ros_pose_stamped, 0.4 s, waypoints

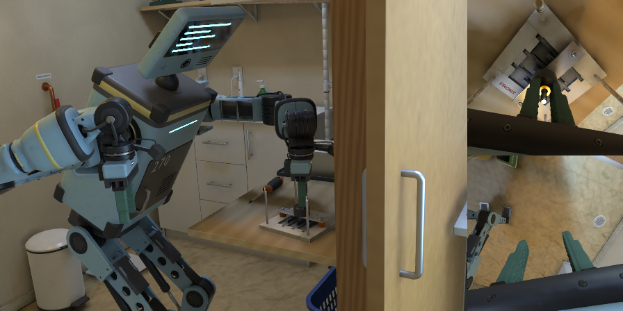R 290 -473 172, 0 0 -100, 39 -92 0, 50. L 555 -68 70, 0 0 -100, 19 -98 0, 16. Base. Camera 913 -1279 542, -40 88 -26, 92 40 -7
right_pose: {position: {x: 0.2897, y: -0.4727, z: 0.1719}, orientation: {x: -0.980, y: -0.199, z: 0.000, w: 0.001}}
right_gripper: {position: 0.0504}
left_pose: {position: {x: 0.5547, y: -0.0683, z: 0.0703}, orientation: {x: -0.995, y: -0.097, z: 0.000, w: 0.001}}
left_gripper: {position: 0.0158}
base: {forward: 0.0000, left: 0.0000, turn_left: 0.000}

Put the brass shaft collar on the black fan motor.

right_pose: {position: {x: 0.2895, y: -0.4724, z: 0.1719}, orientation: {x: -0.979, y: -0.204, z: -0.001, w: 0.004}}
left_pose: {position: {x: 0.5547, y: -0.0683, z: 0.0696}, orientation: {x: -0.995, y: -0.097, z: 0.001, w: 0.002}}
left_gripper: {position: 0.0312}
